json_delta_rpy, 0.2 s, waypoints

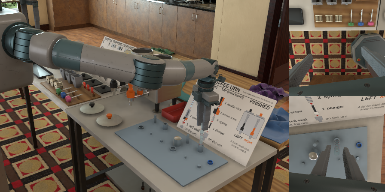R 596 -626 140, 1 0 -100, -39 -92 0, 32. L 420 471 432, 0 0 -100, 0 -100 0, 128. Base. Camera -402 -1267 790, 65 64 -41, 71 -71 1

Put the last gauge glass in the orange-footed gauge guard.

{"right": {"position": {"x": 0.0, "y": -0.6, "z": 0.0}, "grip": 0.00}, "left": {"position": {"x": -0.2, "y": -0.1, "z": 0.1}}}
